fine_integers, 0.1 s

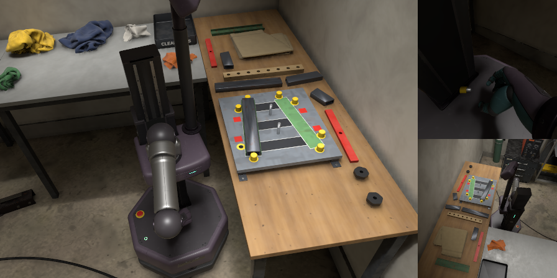R 65 7 340, -51 -16 -84, -30 95 0, 29, tips 14 16 124, 15 77 125, 6 44 74, -10 40 66, -22 39 60. Base. Camera 1044 -88 1804, -69 20 -70, 33 94 -6
6473,705,33974,3896,-25514,1118,2924,1449,1615,12407,1499,7715,12543,599,4363,7392,-963,4003,6647,-2154,3892,5969,0,0,0

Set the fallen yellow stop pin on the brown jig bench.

2367,1586,32589,5268,-24939,1626,2864,1458,1622,12408,1501,7688,12472,593,4301,7414,-967,4084,6593,-2122,3890,5911,0,-3,0
